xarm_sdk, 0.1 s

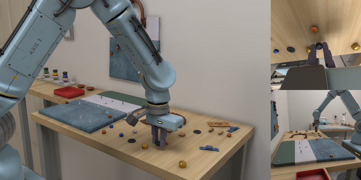R 442 -234 28, 0 0 -100, -1 -100 0, 16. Camera -172 -667 393, 74 62 -27, 64 -77 -1
arm.set_servo_cartesian([441.9, -234.4, 28.5, -179.8, 0.0, -0.5])
arm.set_gripper_position(194)

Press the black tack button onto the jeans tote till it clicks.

arm.set_servo_cartesian([448.9, -214.3, 56.0, -179.8, 0.0, -0.5])
arm.set_gripper_position(0)
